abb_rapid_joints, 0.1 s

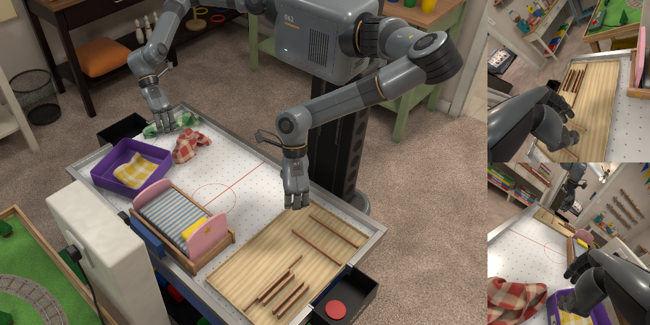R joints 28 85 -37 113 115 -48 -50, 510 -263 149, 5 9 -99, 34 93 10, 32, tips 17 22 123, 26 71 124, 6 71 125, -15 71 121. L joints 104 78 -125 133 63 -68 132, 488 241 150, -13 -16 -98, -62 -76 21, 24, tips 17 -26 124, 25 -67 125, 6 -67 125, -14 -68 121. Torso joints 631. Base. Camera 1137 750 1070, -50 -52 -69, -70 72 -4
T_ROB_R: MoveAbsJ [28.1,85.1,-37.4,113.1,114.7,-48.4,-50.0], vmax, fine, tool0;
T_ROB_R: g_MoveTo 32.5;
T_ROB_R: Set_thumb [16.9,22.3,123.4];
T_ROB_R: Set_index [25.7,71.1,124.2];
T_ROB_R: Set_middle [5.6,71.3,124.6];
T_ROB_R: Set_ring [-14.8,71.3,121.0];
T_ROB_L: MoveAbsJ [103.9,77.6,-124.7,132.7,62.5,-67.7,131.8], vmax, fine, tool0;
T_ROB_L: g_MoveTo 24.3;
T_ROB_L: Set_thumb [16.7,-26.4,123.8];
T_ROB_L: Set_index [25.3,-66.9,124.7];
T_ROB_L: Set_middle [5.6,-67.4,124.6];
T_ROB_L: Set_ring [-14.4,-67.8,121.1];
Set_torso [631.0];
Set_base [0.0,0.0,0.0];

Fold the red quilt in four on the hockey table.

T_ROB_R: MoveAbsJ [29.1,82.4,-37.1,110.2,116.8,-55.8,-57.7], vmax, fine, tool0;
T_ROB_R: g_MoveTo 32.8;
T_ROB_R: Set_thumb [17.0,21.9,123.4];
T_ROB_R: Set_index [26.0,71.2,124.2];
T_ROB_R: Set_middle [5.6,71.4,124.6];
T_ROB_R: Set_ring [-15.0,71.3,121.0];
T_ROB_L: g_MoveTo 24.6;
T_ROB_L: Set_thumb [16.6,-26.5,123.8];
T_ROB_L: Set_index [25.5,-66.7,124.6];
T_ROB_L: Set_middle [5.6,-67.8,124.5];
T_ROB_L: Set_ring [-14.8,-67.6,121.1];
Set_base [-0.1,0.0,0.0];
